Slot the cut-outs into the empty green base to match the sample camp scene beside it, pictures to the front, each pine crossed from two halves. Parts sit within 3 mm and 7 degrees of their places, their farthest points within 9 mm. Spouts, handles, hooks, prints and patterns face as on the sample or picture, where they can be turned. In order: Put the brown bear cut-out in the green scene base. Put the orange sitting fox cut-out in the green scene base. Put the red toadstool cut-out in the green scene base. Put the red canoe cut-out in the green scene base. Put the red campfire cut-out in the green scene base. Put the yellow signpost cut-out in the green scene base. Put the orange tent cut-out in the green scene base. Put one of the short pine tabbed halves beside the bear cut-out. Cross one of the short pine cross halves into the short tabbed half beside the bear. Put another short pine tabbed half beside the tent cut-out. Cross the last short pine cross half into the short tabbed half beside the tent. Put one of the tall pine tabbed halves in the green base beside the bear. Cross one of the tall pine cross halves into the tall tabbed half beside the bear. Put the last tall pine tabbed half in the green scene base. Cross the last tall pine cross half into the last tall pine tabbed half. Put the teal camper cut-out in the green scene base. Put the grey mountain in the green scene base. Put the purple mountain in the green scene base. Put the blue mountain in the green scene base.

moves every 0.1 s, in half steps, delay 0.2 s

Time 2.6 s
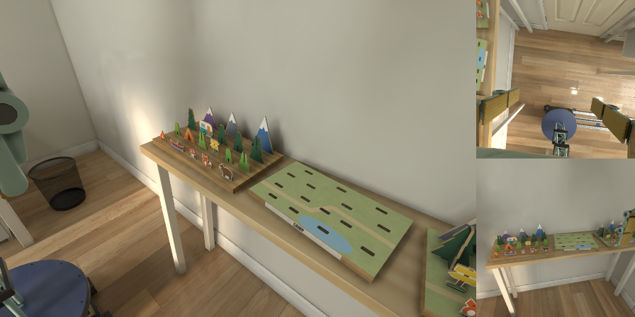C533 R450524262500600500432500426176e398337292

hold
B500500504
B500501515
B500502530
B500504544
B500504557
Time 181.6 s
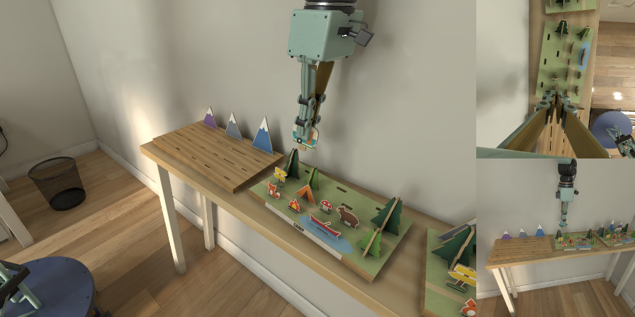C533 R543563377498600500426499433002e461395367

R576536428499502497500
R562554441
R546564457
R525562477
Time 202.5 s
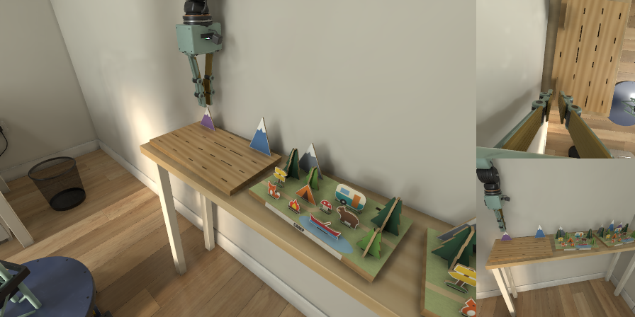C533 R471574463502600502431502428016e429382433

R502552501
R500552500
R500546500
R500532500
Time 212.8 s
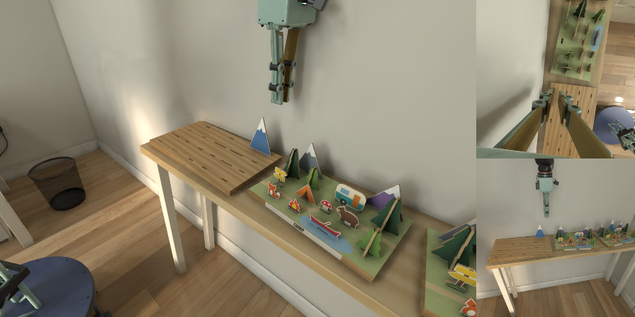C533 R527552410501600499430501428016e449380388

R476556525
R491546511
R497528501
R501516498
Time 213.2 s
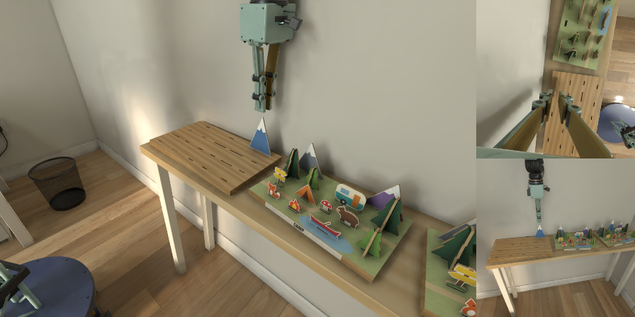C533 R519562419501600499431500428016e449383396

R501506498
hold
hold
hold
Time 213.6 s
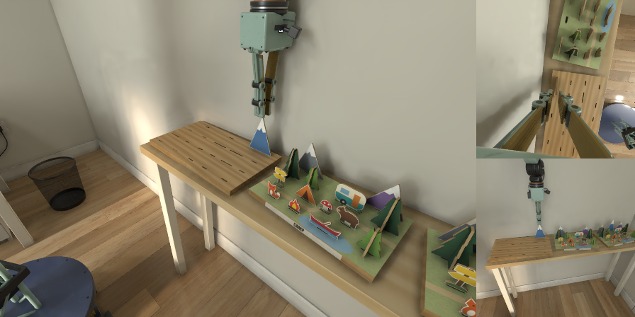C533 R519565419500600500431500428016e450387396

R499512502
R499526502
R500542500
R500550500
R500550500
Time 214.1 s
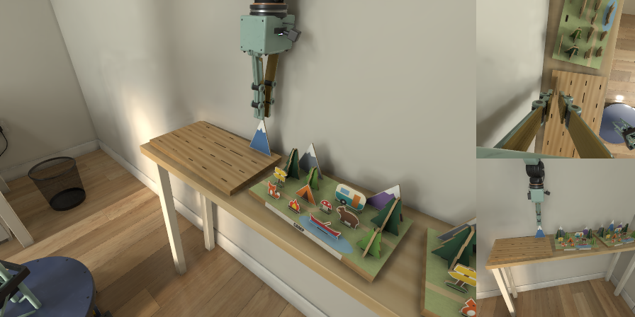C533 R519567419500600500431500428016e451388396

R498546499
R498532499
R500520500
hold
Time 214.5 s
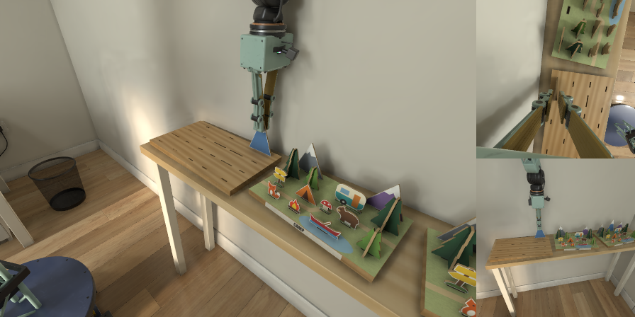C533 R519577419500600500431500428016e455396398

hold
hold
R498500499500500500484
hold
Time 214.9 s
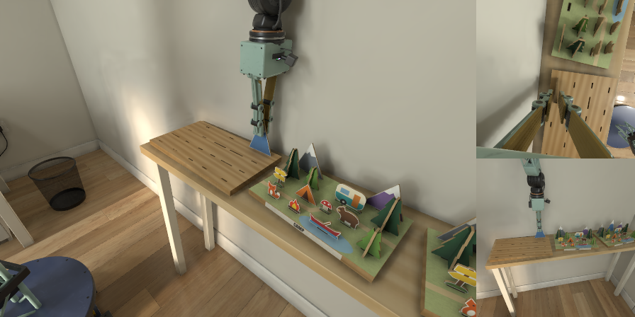C533 R519580419500600500431500428016e456398398

R500500500
hold
hold
hold
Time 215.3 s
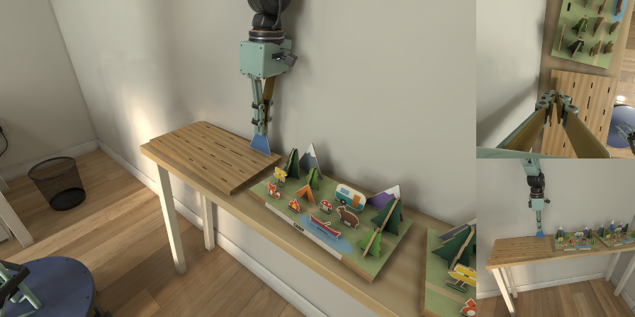C533 R519580419500600500431500428003e456398398

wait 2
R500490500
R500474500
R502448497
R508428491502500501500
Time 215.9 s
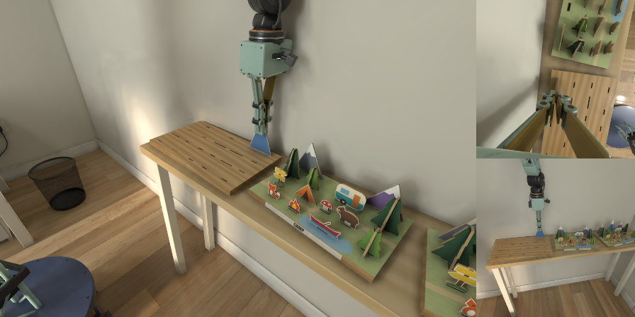C533 R519580419500600500431500428002e455397398

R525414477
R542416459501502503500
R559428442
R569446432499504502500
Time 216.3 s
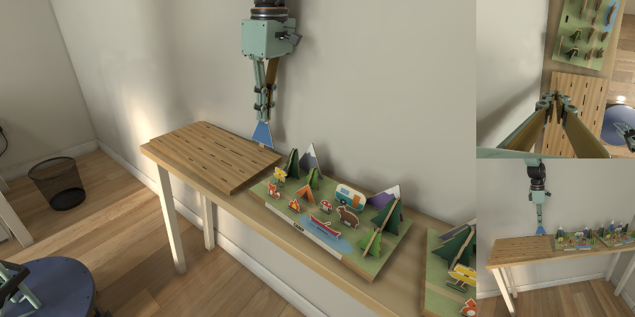C533 R521566416501600501431501428005e452388394

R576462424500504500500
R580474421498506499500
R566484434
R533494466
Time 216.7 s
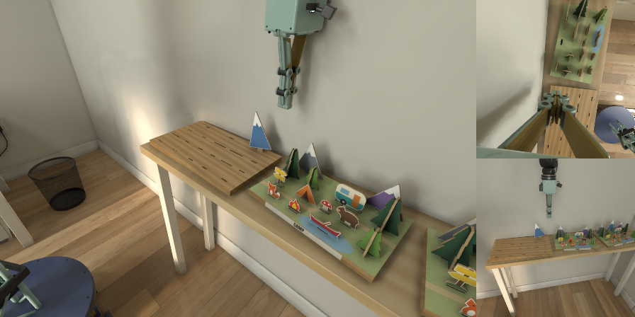C533 R534553403500600501429500429000e453385384

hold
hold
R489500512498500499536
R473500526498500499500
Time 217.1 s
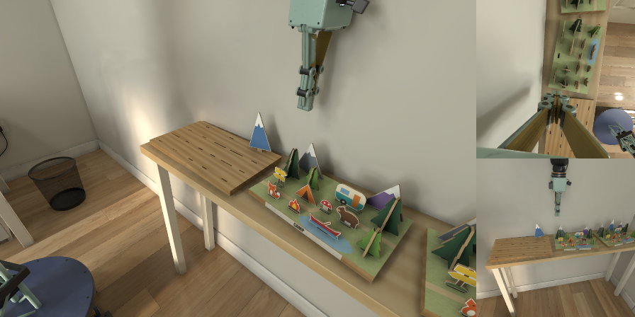C533 R543551395499600501428500431000e456388378

R448502551496498495500
R431504568492498493500
R420508579489498491500
R423512578489498491500
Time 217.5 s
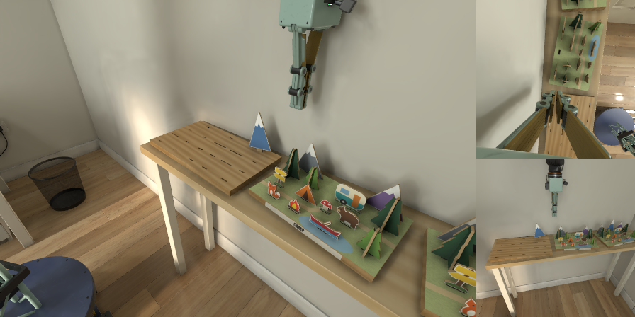C533 R537552400501600500428500430010e453385382

R430518570491496492500
R438522559492496493500
R451526545491498495500
R464528535493498496500
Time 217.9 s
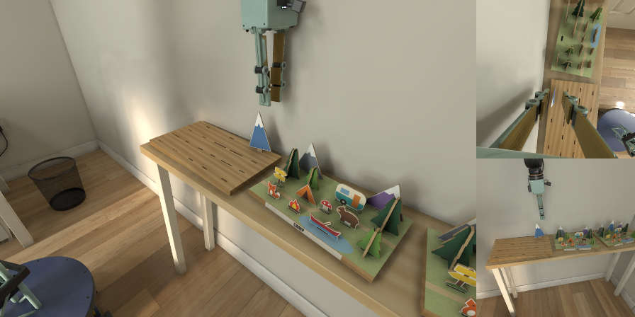C533 R521554416509599493430501429036e445378397

R480526523493498496500
R487522511495498497500
R494514506
hold
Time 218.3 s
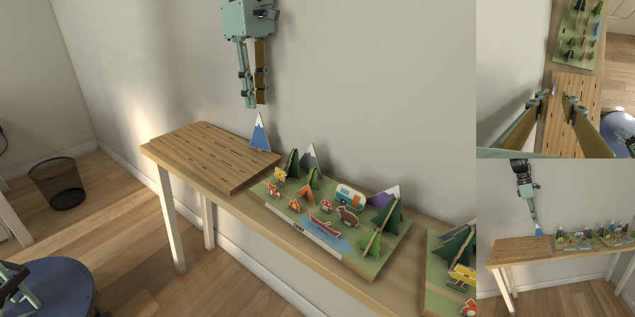C533 R513559423513598487431500428036e441379407

hold
hold
hold
hold
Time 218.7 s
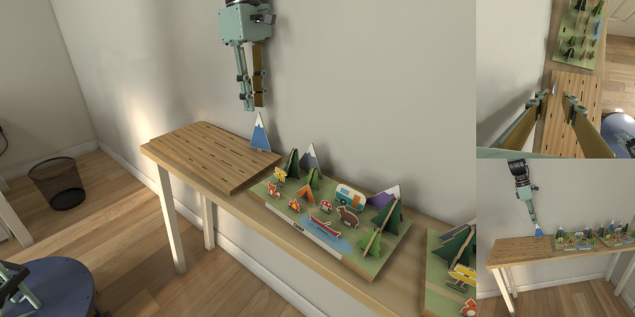C533 R513561424514598486431500427036e441380409

R501500498
hold
R501500498
hold
hold
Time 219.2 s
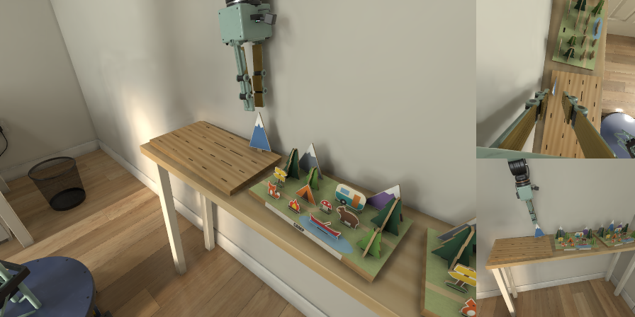C533 R513561424514598487431500427036e442380408

R503512499
R506528497
R508546493
R509556492
R508558493
